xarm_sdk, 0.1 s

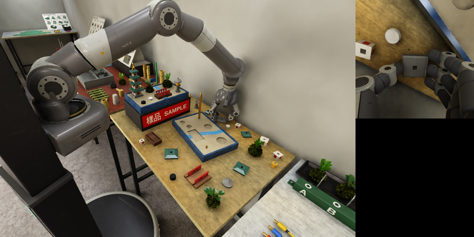R 659 -350 26, 5 5 -100, -22 98 4, 44, tips 0 -35 176, 30 32 178, 0 33 178, -30 32 178. Base. Camera -175 -585 581, 70 44 -56, 54 -84 0
arm.set_servo_cartesian([658.8, -350.4, 25.7, 177.8, 3.3, -167.7])
arm.set_gripper_position(247)
arm.move_thumb(0.0, -34.7, 175.7)
arm.move_index(30.3, 32.3, 177.9)
arm.move_middle(0.0, 32.8, 177.9)
arm.move_ring(-30.3, 32.2, 177.8)
base.move(0.0, 0.0, 0.0)

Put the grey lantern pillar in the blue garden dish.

arm.set_servo_cartesian([657.6, -349.6, 25.5, 177.8, 3.3, -168.9])
arm.set_gripper_position(218)
arm.move_thumb(0.0, -31.9, 175.7)
arm.move_index(30.3, 30.5, 177.8)
arm.move_middle(0.0, 30.1, 177.8)
arm.move_ring(-30.3, 30.4, 177.7)
